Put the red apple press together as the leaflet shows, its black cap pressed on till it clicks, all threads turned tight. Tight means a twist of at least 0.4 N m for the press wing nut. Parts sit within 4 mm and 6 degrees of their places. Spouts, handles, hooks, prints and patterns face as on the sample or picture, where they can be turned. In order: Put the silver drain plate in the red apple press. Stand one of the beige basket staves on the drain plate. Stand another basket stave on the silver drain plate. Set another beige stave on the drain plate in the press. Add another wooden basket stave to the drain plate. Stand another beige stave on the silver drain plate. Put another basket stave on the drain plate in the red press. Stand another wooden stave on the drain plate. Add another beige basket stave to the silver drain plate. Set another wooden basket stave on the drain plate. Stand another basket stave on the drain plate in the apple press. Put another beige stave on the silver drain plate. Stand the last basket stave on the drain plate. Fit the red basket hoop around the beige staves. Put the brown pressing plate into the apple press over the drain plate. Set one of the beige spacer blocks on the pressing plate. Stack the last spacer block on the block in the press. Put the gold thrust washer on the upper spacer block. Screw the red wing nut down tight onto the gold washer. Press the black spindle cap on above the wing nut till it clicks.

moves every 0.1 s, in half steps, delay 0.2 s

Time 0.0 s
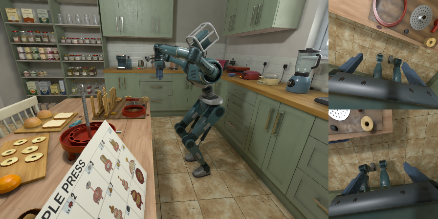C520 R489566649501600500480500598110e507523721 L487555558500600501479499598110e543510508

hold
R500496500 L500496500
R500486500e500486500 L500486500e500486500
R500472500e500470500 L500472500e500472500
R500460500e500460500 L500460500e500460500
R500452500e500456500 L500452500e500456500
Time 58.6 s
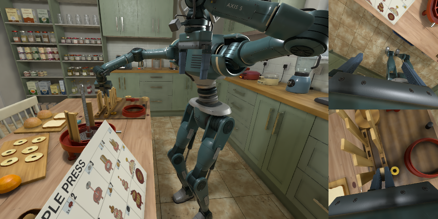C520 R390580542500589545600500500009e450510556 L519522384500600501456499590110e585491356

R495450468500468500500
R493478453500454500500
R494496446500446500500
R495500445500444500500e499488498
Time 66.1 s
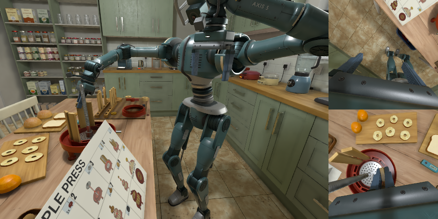C520 R386573442467589469431500572009e432507527 L531522377500600500441499581110e601491361

hold
R500502500500500500512
hold
hold
hold
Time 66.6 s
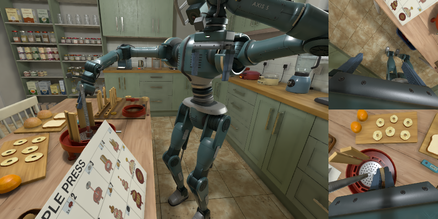C520 R386573442467589469431500572015e432507527 L531522377500600500441499581110e601491361

R500486500
R500462500
R498440508500504500500
R496428525500512500500
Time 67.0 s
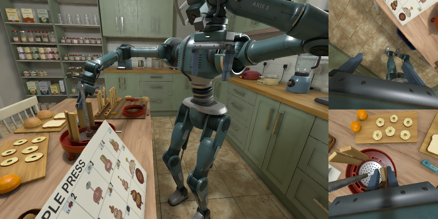C520 R386571442467589469431500572021e432505527 L531522377500600500441499581110e601491361

R493442555500526500500
R487478589499540498500
R482506612499552498500e511492570
R483514617500556500500e514492568
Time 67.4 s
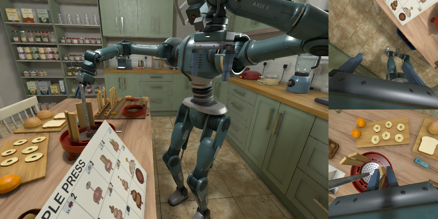C520 R385559450463589473441500581021e433500537 L531522377500600501441499581110e601491361

R484514616500556500500
R485514617502556499500
R485514620502556499500
R485514617500556500500
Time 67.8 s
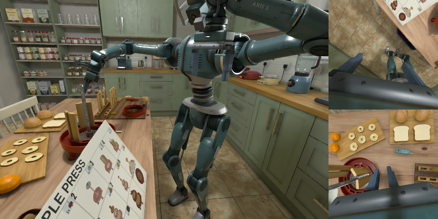C520 R381562479455589492484500599021e436500551 L531522377500600501441499581110e601491361

R485514617500556500500
R486514619500556500500
R488514618500556500500
R488514618500556500500
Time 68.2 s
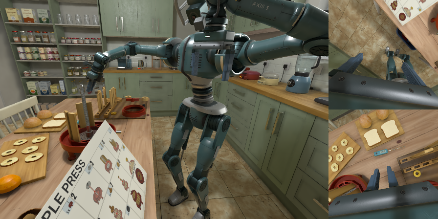C520 R379564501455589509520500598021e441502562 L531522377500600501441499581110e601491361

R487512616502556499500e517504529
R489512615502556499500e518502527
R490514617500554500500e517502525
R490514617500554500500
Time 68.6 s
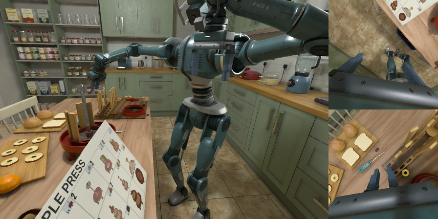C520 R376568530465589528563500578021e445503569 L531522377500600500441499581110e601491361

R491512616500556500500
R492514613500556500500
R490514614500556500500
R490512614503554501500
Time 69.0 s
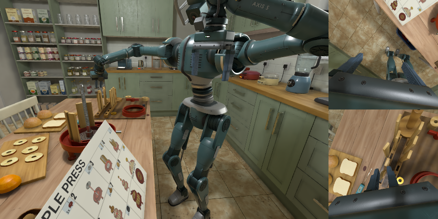C520 R374570552477589539586500551021e447505573 L531522377500600500441499581110e601491361

R492514605503550501500
R493520587500542500500
R495522563500530500500
R499522533501516502500
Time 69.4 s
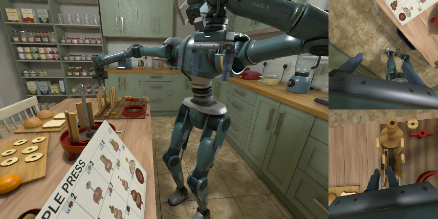C520 R373574575494589545599500514021e446507570 L531522377500600500441499581110e601491361

R500516512
hold
hold
hold
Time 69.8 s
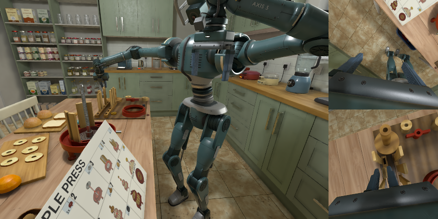C520 R372578581498589545600500503021e445508569 L531522377500600500441499581110e601491361

hold
hold
R502520499
R502536499499500498500
R502542499
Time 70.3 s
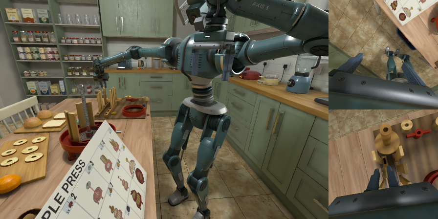C520 R372579581498589545600501503021e445508569 L531522377500600500441499581110e601491361

R499536498
R500524500
R500512500
hold
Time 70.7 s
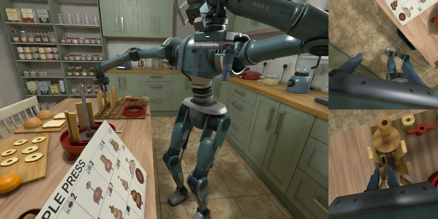C520 R372587581499589545600500503021e443511566 L531522377500600500441499581110e601491361

hold
R500500500500500500478
hold
hold
hold
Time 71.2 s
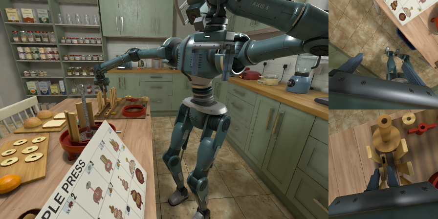C520 R372587581499589545600500503017e443512566 L531522377500600500441499581110e601491361

hold
hold
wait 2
R500474500
R500446500
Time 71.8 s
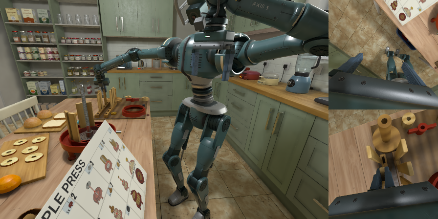C520 R372587581499589545600500503009e443512566 L531522377500600500441499581110e601491361

R502418499
R501402495501504502500
R505384488501510502500e508462509
R508370482502516499500
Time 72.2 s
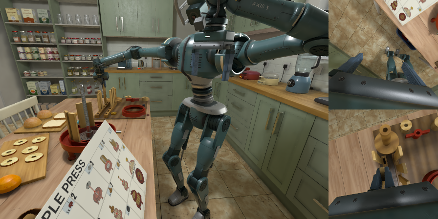C520 R373571580499589545600500502009e446506570 L531522377500600500441499581110e601491361

R512366472502520499500
R516376463502528499500
R524414446500540500500
R530454429500552500500
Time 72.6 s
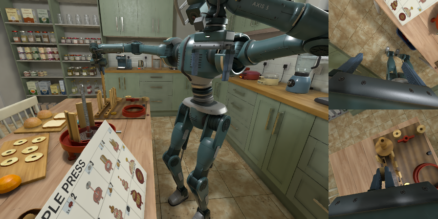C520 R375544575506589545599500488009e445498569 L531522377500600500441499581110e601491361

R533480418500560500500
R534492415500560500500e482474457
R534496415500560500500e483460455
R530492417500560500500e488456451
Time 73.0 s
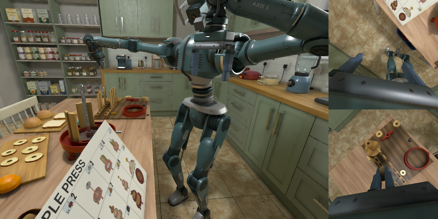C520 R382537558523589539586500449009e441494560 L531522377500600500441499581110e601491361

R528492417500560500500e488462451
R527492415498562501500e490470459
R524492414498560501500e493480465
R520490412498560501500e492488467
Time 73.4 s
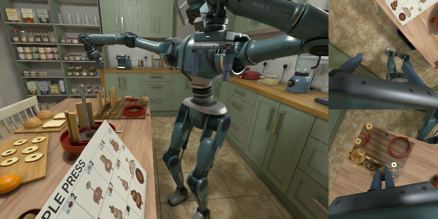C520 R388535540538589526556500417009e439486551 L531522377500600500441499581110e601491361

R515490410500560500500e492494467
R513492411500560500500
R510494411498560501500
R508492410498560501500
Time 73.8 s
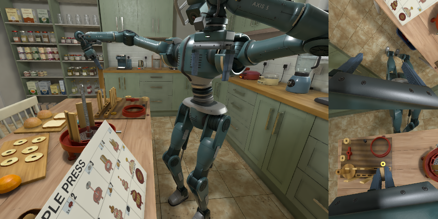C520 R392533521545589507515500401009e437484544 L531522377500600500441499581110e601491361

R503490410500560500500
R499490408500560500500
R496492410500560500500
R492492412498560501500
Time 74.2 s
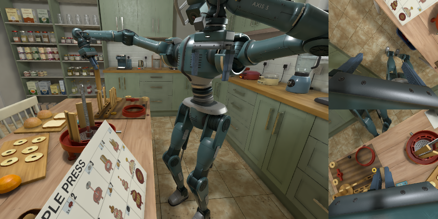C520 R393531501544589487471500404009e437484541 L531522377500600500441499581110e601491361

R489490409499560503500
R487490410499560503500
R484490410500560500500
R480490410500560500500
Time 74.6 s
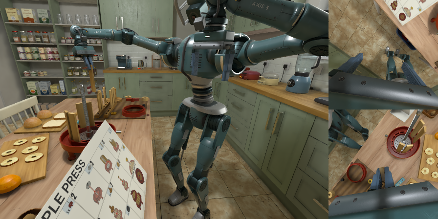C520 R391529482533589470433500426009e437482538 L531522377500600500441499581110e601491361

R476492412498560501500
R476490412498560501500e497502474
R475490413498560501500
R472492412498560501500
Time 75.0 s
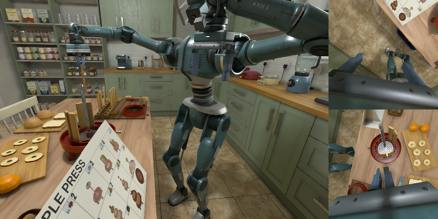C520 R386527462517589458408500462009e436481531 L531522377500600500441499581110e601491361

R469496411498560501500
R469504416500558500500
R474528420500554500500
R482558429501548502500
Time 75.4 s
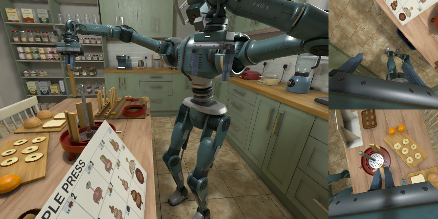C520 R380526443498589454400500505009e437480519 L531522377500600500441499581110e601491361

R497596455498530501500
R512620481
R518622499
R518602499
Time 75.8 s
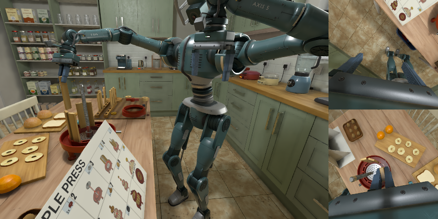C520 R379545433487589456404500528009e436485512 L531522377500600500441499581110e601491361

R513570499
R507540500
R503518501
hold
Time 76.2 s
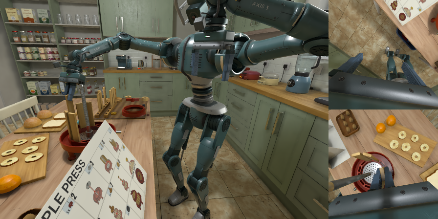C520 R381561432487589456404500528009e435492513 L531522377500600500441499581110e601491361

hold
hold
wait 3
R500504500
R502508499
